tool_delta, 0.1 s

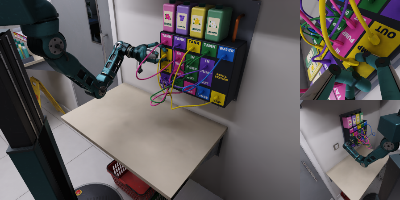R 63 422 1032, 100 9 -2, 1 11 99, 33, tips 0 29 106, 19 11 153, -20 12 149. Base. Camera 1713, -1 56 83, 100 2 0

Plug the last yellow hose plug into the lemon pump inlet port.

R498499500500500500484t500500499i492496497m500500499 B500500500
